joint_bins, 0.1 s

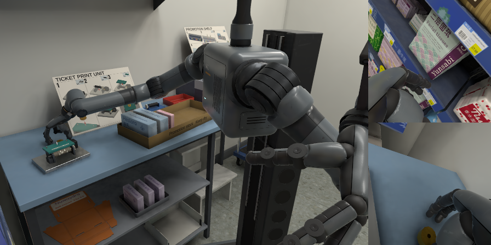R joints 40 44 -38 67 36 -54 38, 722 -368 16, -1 -1 -100, 98 -21 -1, 71, tips 17 3 123, 27 90 125, 6 92 125, -13 40 66. L joints -40 23 92 129 -94 86 -102, 226 536 348, 87 -28 -40, -11 -91 41, 96, tips 17 13 122, 29 -106 123, 6 -107 125, -18 -107 121. Torso joints 658. Camera 367 745 542, -18 -90 -39, -98 19 0

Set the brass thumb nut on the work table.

129 130 129 131 129 125 128 191 128 128 128 128 128 128 128 127 129 128 128 128 128 128 128 128 128 128 128 255 128 128 128 128 128 128 128 128 128 128 128 128 128
